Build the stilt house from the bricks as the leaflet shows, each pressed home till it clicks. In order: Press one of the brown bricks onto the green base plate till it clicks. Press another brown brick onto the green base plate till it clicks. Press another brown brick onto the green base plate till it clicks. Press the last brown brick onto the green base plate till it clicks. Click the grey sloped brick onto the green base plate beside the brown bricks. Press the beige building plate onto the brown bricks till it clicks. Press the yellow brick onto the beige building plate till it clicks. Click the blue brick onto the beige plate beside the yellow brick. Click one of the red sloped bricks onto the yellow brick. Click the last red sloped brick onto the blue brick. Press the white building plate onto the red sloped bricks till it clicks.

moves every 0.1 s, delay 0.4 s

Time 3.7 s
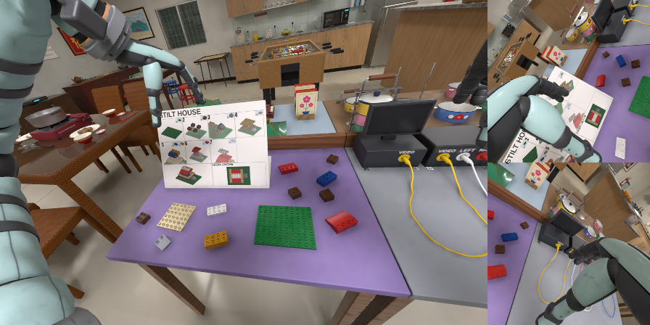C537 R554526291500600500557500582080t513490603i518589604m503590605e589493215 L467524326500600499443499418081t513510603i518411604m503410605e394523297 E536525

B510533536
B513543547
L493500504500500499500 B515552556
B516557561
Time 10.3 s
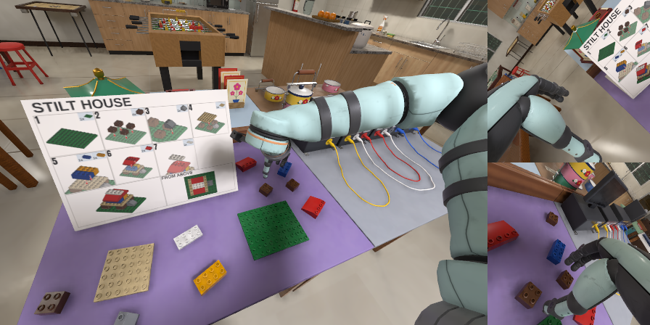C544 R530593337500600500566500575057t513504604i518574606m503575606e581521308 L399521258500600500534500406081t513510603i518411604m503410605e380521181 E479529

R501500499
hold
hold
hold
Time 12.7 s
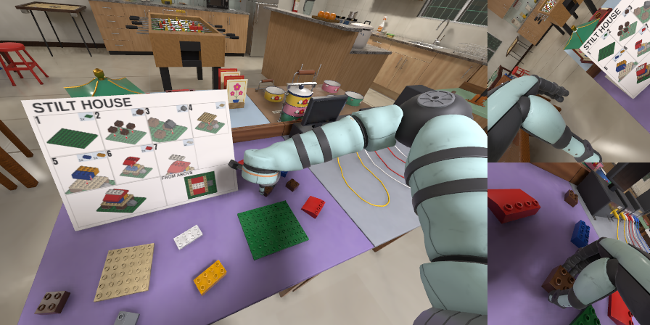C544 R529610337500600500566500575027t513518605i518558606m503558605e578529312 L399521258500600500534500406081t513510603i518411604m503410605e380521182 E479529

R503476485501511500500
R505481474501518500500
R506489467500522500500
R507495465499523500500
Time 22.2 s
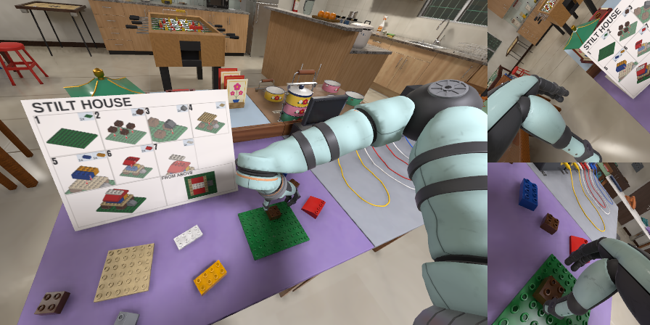C544 R536600321500600499591500541057t513504604i518574605m504574605e581523309 L399521257500600500534500406081t513510603i518411604m503410605e380521182 E479529

R522501528501490500500
R517503521501492500500
R511506513501495500500
R506507507
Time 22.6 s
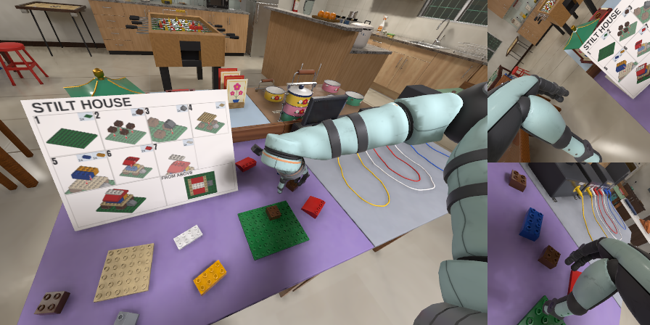C544 R546599335500600499581501558057t513504604i518575605m504575605e593522303 L399521258500600500534500406081t513510603i518411604m503410605e380521181 E479529

hold
hold
hold
hold
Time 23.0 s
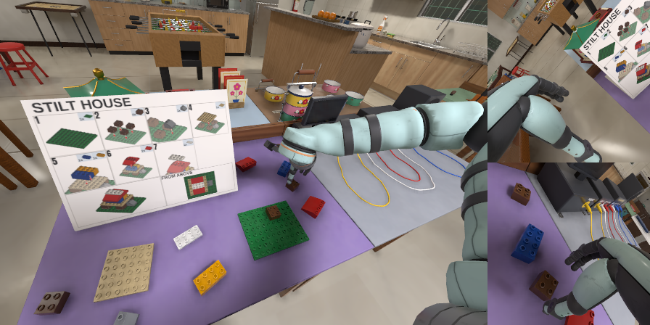C544 R553601344500600499575500566057t513504604i518575605m504575605e596524301 L399521258500600500534500406081t513510603i518411604m503410605e379521181 E479529

R500500499500499500500t500502500i500499500m500499500
R500508499t500507500i500494500m500494500
R499516499500498500500t500513500i500488500m500488500
R499517499t500512500i500488500m500488500
R500514499t500511500i500488500m500488500
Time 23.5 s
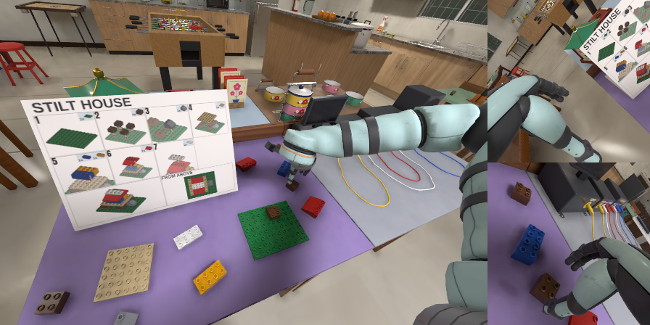C544 R553602344500600500575500566057t513504604i518575605m504575605e596524301 L399521258500600500534500406081t513510603i518411604m503410605e380521181 E479529

R501509499t500510500i500488500m500489500
R501504499t500509500i500495500m500496500
Rt500503499i500498499m499500500
Rt501512496i499492497m500498498
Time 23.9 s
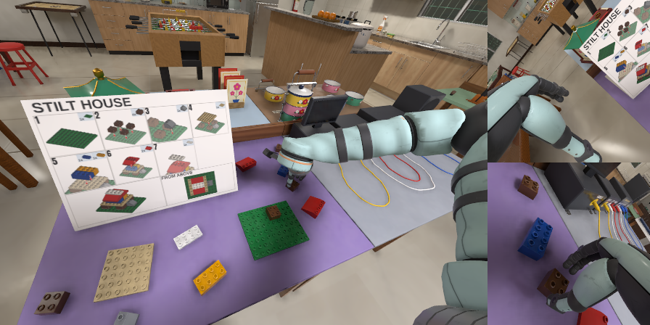C544 R552608344500600500573500568034t513516604i518563605m504563605e595527303 L399521258500600500534500406081t513510603i518411604m503410605e380521181 E479529

Rt502520493i499486495m500493497
Rt502522493i499485496
R501497499t502523493i500484496m500492498
R500487498m500492498
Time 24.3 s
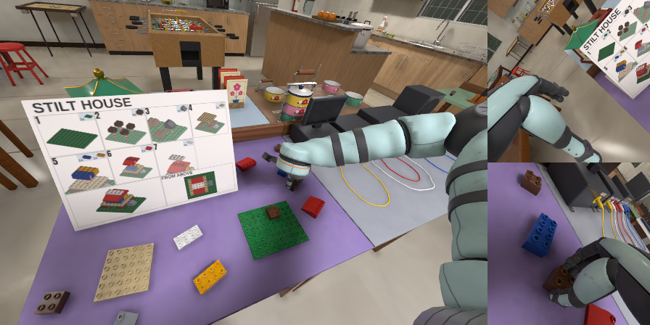C544 R552610344500600500573500568028t513519605i518560606m503560605e594528304 L399521258500600500534500406081t513510603i518411604m503410605e380521182 E479529

R498476496500502501500
R487471487500505501500
R476473476500508500500
R468483470500510499500
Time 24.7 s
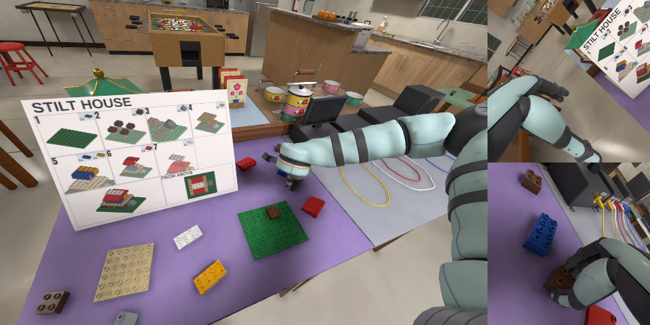C544 R552609344500600500573500568026t513520604i518558605m503559605e595527303 L399521258500600500534500406081t513510603i518411604m503410605e380521181 E479529

R464493467500512499500
R464498465500513500500
R464499465499513500500
R464500465499512500500
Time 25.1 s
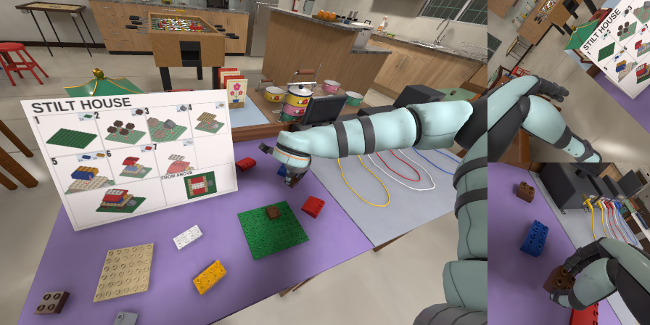C544 R543598336500600500580500560026t512520604i518558605m503559605e589522305 L399521258500600500534500406081t513510603i518411604m503410605e379521182 E479529

R465502465499511500500
R470506471500508500500
R478510478500506500500
R488512487499504501500
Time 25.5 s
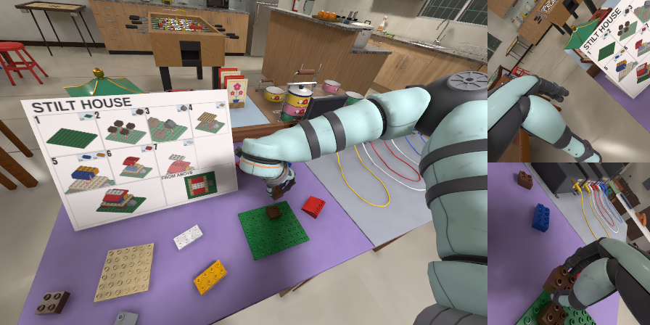C544 R529598322500600500589500545026t512519604i518558605m503559605e572523311 L399521258500600500534500406081t513510603i518411604m503410605e380521181 E479529

R495510494499502501500e494515504
R500506497
hold
hold
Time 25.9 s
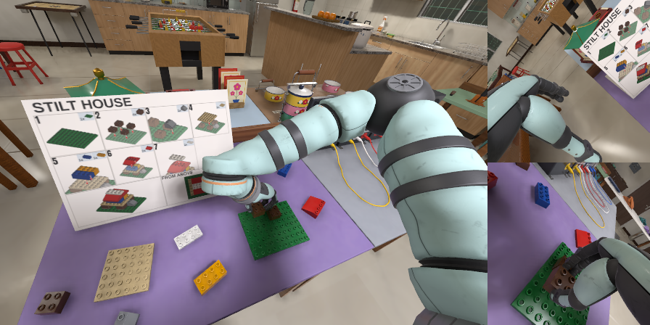C544 R518602311501600501594499535026t512519604i518558605m503559605e560528315 L399521258500600500534500406081t513510603i518411604m503410605e380521182 E479529

hold
R502505500500501501500
R504511500500502501500
R505509500
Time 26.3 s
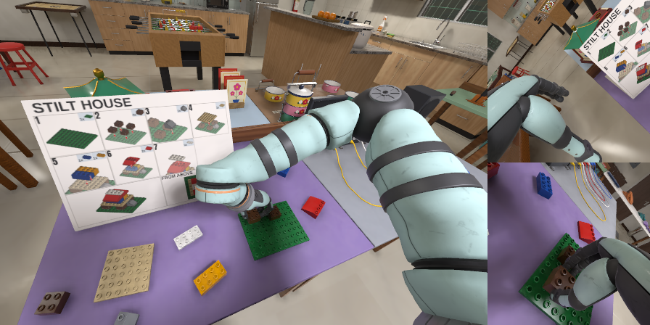C544 R517604311500600500594500534026t512519604i518558605m503559605e559530315 L399521258500600500534500406081t513510603i518411604m503410605e380521181 E479529

R504503501
R501500501
R499500500
R498500499
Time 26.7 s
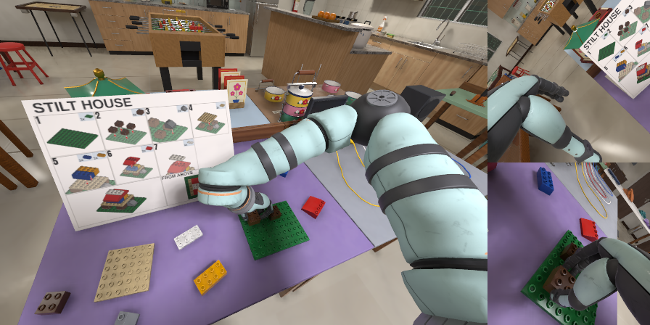C544 R518608311499600500595501532026t512519604i518558605m503559605e560533316 L399521258500600500534500406081t513510603i518411604m503410605e380521181 E479529

R499500498t504523493
R501500497
R503500497
R503500499
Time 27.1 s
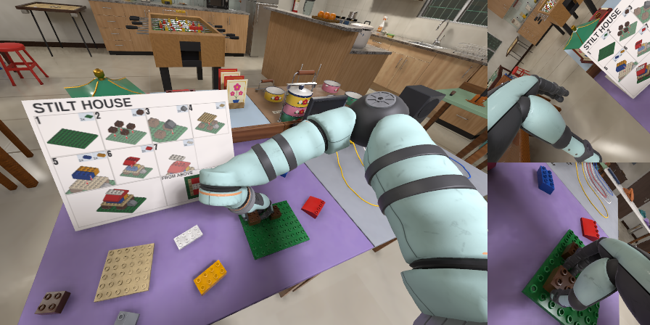C544 R517608311499600500595501532026t512520604i518558605m503559605e559533316 L399521258500600500534500406081t513510603i518411604m503410605e380521182 E479529

R503501501
R502502501
R500504500
R500505500
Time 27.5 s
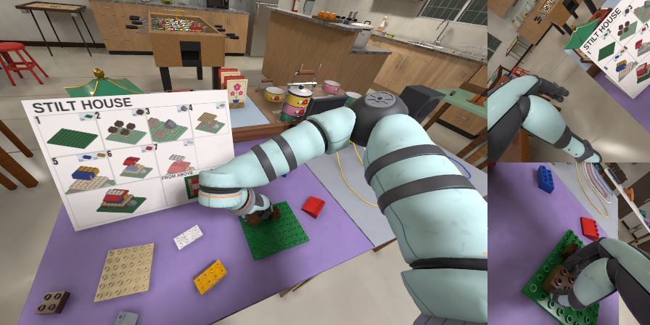C544 R518608311499600500595501533026t513519604i518558605m504558605e560533316 L399522258500600500534500406081t513510603i518411604m503410605e380521182 E479529

R501506500
R501506500
R501507500
hold
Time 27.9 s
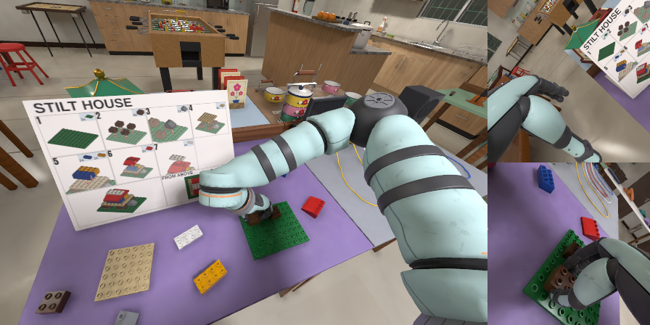C544 R517609311499600500595501532026t513519604i518558605m504558605e559534316 L399522258500600500534500406081t513510603i518411604m503410605e380521182 E479529

Rt502523493i499485495
hold
hold
R501502500t502518495i499488497m500495499
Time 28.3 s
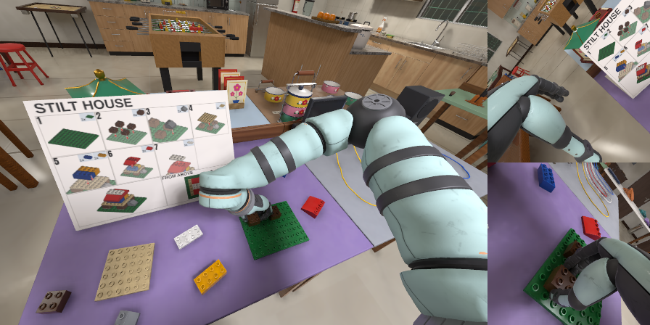C544 R517609311499600500595501532026t513520604i518558605m503558604e559534317 L399522258500600500534500406081t513510603i518411604m503410605e380521182 E479529

R501498500t501506499i500496500m500498500
R501498500t500499500i500501500m500501500
Rt500499500
Rt500499500i500502500m500502500
Rt500498500i500502500m500502500
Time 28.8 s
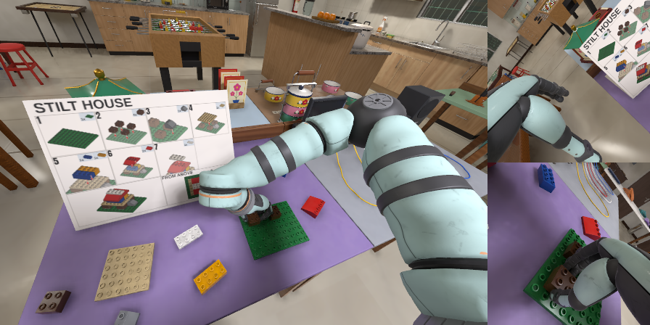C544 R518609311499600500595501532027t512519604i518558605m503559605e559534316 L399522258500600500534500406081t513510603i518411604m503410605e380521182 E479529

Rt500495500i500506500m500506500
R501499499t500492500i500508500m500507500
Rt500494500m500506500
R501500499
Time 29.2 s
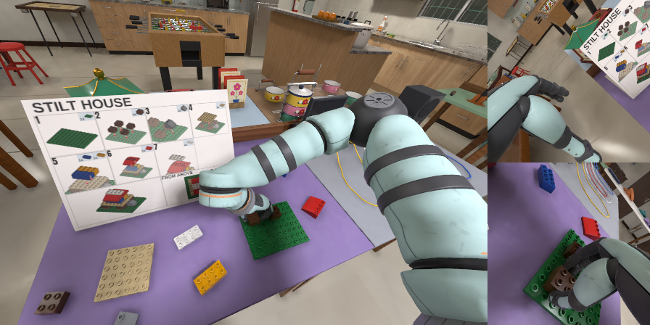C544 R518609311499600500595501532031t512517604i518560605m503561605e559534316 L399521258500600500534500406081t513510603i518411604m503410605e380521181 E479529

hold
hold
hold
R500487499500499500500t501498500i500502500m500503500
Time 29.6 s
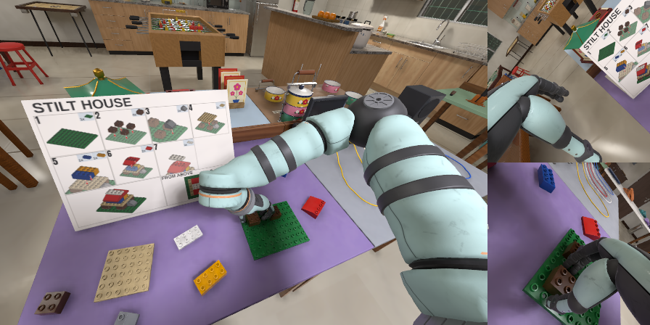C544 R518609311499600500595501532045t512510604i518568605m503568605e559534316 L399521258500600500534500406081t513510603i518411604m503410605e380521181 E479529

R497477497500496500500t501494500i500506500m500507500
R485477491500489500500i500506500
R472482485500482500500t500496500
R466488482500478500500
R466494482500476500500
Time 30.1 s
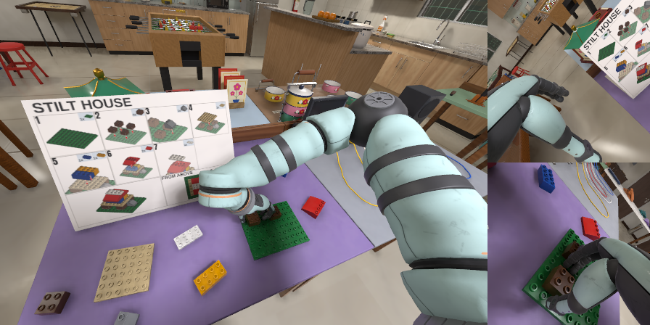C544 R517604310499600500594501535050t513508604i518570605m503571605e559530315 L399521258500600500534500406081t513510603i518411604m503410605e380521181 E479529

R468497483500474501500
R470498483500473501500e473499494
R471498484500473501500
R471499485500473500500
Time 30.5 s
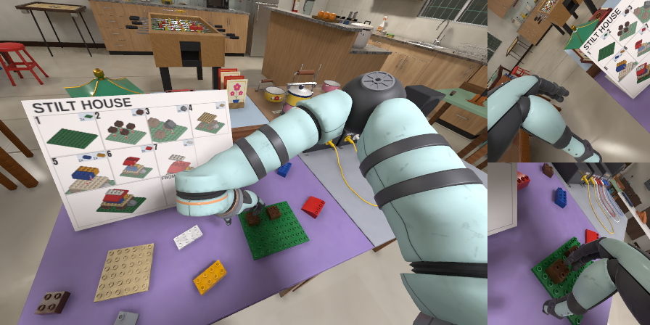C544 R503599303500600500578500562058t513504604i518574605m503575605e546524313 L399521258500600500534500406081t513510603i518411604m503410605e380521182 E479529

R472499485500472500500
R472499485500471501500
R473498485499471501500
R474499485499472501500
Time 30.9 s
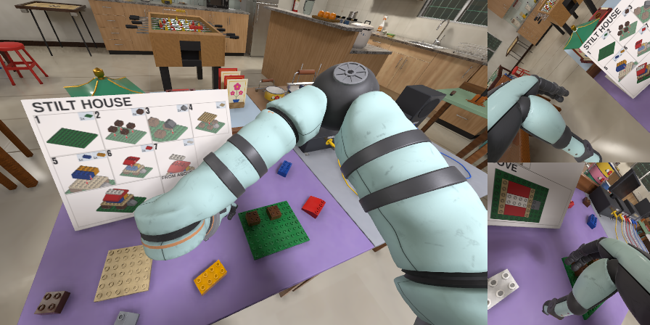C544 R491599297500600500551500586058t513504604i518574605m503575605e534522309 L399521257500600500534500406081t513510603i518411604m503410605e380521182 E479529

R474499486500471501500e492502497
R473498486500471501500e494505499
R473498485500471501500
R473499486500471501500
